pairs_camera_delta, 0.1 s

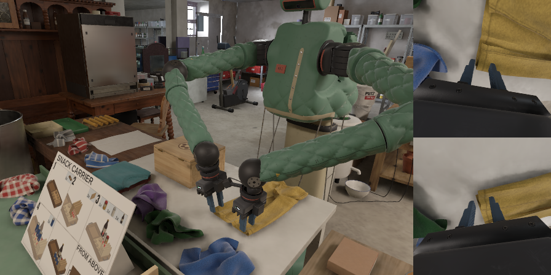R 37 249 1002, 18 93 33, 73 -35 59, 32. L 133 286 907, -2 87 50, 75 -32 58, 32. Camera 616, 2 -94 -35

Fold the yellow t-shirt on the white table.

R: position x=+1 y=+12 z=+5 rotation rx=-0.2 ry=-0.1 rz=+0.1 | L: position x=+0 y=+12 z=+5 rotation rx=-0.2 ry=-0.1 rz=+0.1
